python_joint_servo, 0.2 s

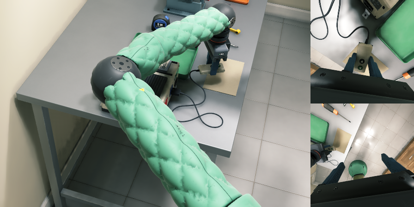R joints 117 48 -103 90 -73 97 -138, 831 -321 344, 0 0 -100, 0 -100 0, 110. L joints 98 17 -103 83 98 -80 144, 855 -64 81, 0 0 -100, 98 -18 0, 35. Torso joints 619. Camera -82 588 1063, 62 -30 -72, -38 -92 5
right.servo_j([2.035, 0.831, -1.790, 1.570, -1.270, 1.695, -2.417])
right.gripper.move(0.110)
left.servo_j([1.702, 0.295, -1.802, 1.441, 1.713, -1.393, 2.505])
left.gripper.move(0.035)
torso.move(0.619)

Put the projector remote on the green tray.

right.servo_j([2.034, 0.830, -1.790, 1.567, -1.270, 1.695, -2.418])
left.servo_j([1.698, 0.283, -1.799, 1.314, 1.732, -1.414, 2.512])
left.gripper.move(0.025)
